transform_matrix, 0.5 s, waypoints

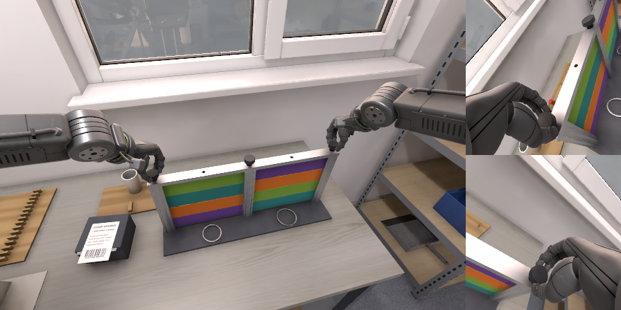R 633 -301 262, -1 0 -100, 100 3 -1, 21, tips 10 23 104, 21 57 105, 5 56 105, -8 33 51, -17 33 46. L 526 187 263, -2 2 -100, -93 36 2, 22, tips 15 -22 104, 20 -56 104, 5 -57 104, -8 -34 51, -18 -34 46. Base. Head -1 41. Camera 137 -3 665, 75 -1 -66, -2 -100 0
right matrix: -0.025 1.000 -0.014 0.633 1.000 0.025 0.005 -0.301 0.005 -0.014 -1.000 0.262; gripper: 0.021; thumb: 0.010 0.023 0.104; index: 0.021 0.057 0.105; middle: 0.005 0.056 0.105; ring: -0.008 0.033 0.051; little: -0.017 0.033 0.046
left matrix: -0.356 -0.934 -0.017 0.526 -0.934 0.356 0.018 0.187 -0.011 0.022 -1.000 0.263; gripper: 0.022; thumb: 0.015 -0.022 0.104; index: 0.020 -0.056 0.104; middle: 0.005 -0.057 0.104; ring: -0.008 -0.034 0.051; little: -0.018 -0.034 0.046
base: 0.000 0.000 0.000
head: -0.018 0.722

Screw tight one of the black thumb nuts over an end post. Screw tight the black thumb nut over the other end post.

right matrix: 0.789 0.614 -0.001 0.634 0.614 -0.789 0.006 -0.300 0.003 -0.005 -1.000 0.262; gripper: 0.007; thumb: 0.015 0.035 0.101; index: 0.019 0.049 0.103; middle: 0.005 0.049 0.103; ring: -0.008 0.034 0.049; little: -0.017 0.033 0.044
left matrix: -0.958 -0.285 0.004 0.529 -0.285 0.958 -0.002 0.190 -0.004 -0.003 -1.000 0.263; gripper: 0.007; thumb: 0.012 -0.038 0.099; index: 0.018 -0.051 0.103; middle: 0.005 -0.049 0.102; ring: -0.008 -0.034 0.049; little: -0.017 -0.034 0.043
